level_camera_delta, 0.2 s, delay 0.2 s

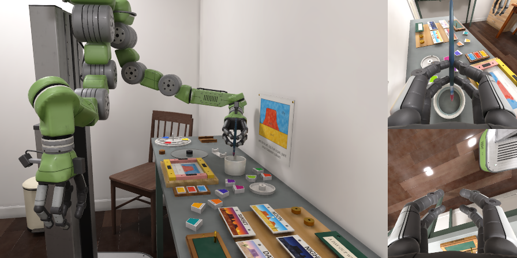R -275 317 583, 0 100 0, 16 0 99, 30, tips 18 -23 147, 18 22 146, -18 23 147, -18 -23 147. L 158 270 1098, -13 50 -86, -99 0 15, 3, tips 19 8 146, 18 -11 146, -18 -11 146, -18 9 146. Base. Camera 413, 0 20 98, 100 -1 0

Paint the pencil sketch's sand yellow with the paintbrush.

R500500500500500500499i500500500m500500499r500500499 L496545502500500500497t499473483i499537476m500535479r499465477 B500500500
